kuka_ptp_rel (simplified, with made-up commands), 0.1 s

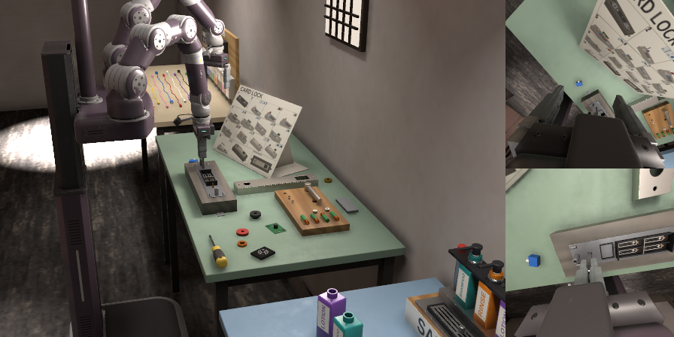R joints -42 44 30 93 2 12 40, 333 60 106, 0 1 -100, 1 -100 -1, 7. L joints 15 27 5 108 0 41 32, 433 289 314, -1 -1 -100, 73 -68 0, 94. Torso joints 858. Base. Camera -20 -2121 938, 23 90 -38, 97 -24 0

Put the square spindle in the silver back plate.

R: PTP_REL {A1 -0.01, A2 0.33, A3 0.08, A4 -0.22, A5 0.06, A6 -0.20, A7 -0.05}
R: GRIP(0.0)
